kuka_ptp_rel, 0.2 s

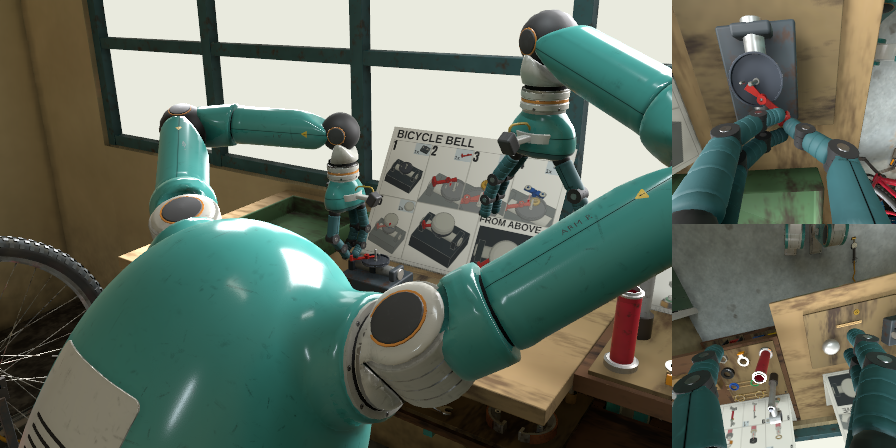R joints 158 76 -83 107 129 -106 -20, 404 -172 282, 0 0 -100, 0 100 0, 126, tips 0 -75 146, 12 74 147, -12 74 147. L joints 136 91 -91 120 -71 85 -121, 452 255 94, 1 -4 -100, -100 -5 -1, 0, tips 0 8 145, 12 -7 146, -12 -2 145. Torso joints 307. Base. Camera -365 -621 603, 63 70 -35, 74 -68 -3

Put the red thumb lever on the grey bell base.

R: PTP_REL {A1 0.08, A2 -0.03, A3 0.02, A4 0.07, A5 0.06, A6 0.00, A7 0.12}
L: PTP_REL {A1 -0.03, A2 -2.66, A3 -0.14, A4 -3.34, A5 2.17, A6 3.43, A7 -1.17}
L: SET_thumb({thumb_x 0.0, thumb_y 1.7, thumb_z 1.3})
L: SET_index({index_x 0.0, index_y 1.0, index_z 0.0})
L: SET_middle({middle_x 0.0, middle_y -1.4, middle_z 0.7})
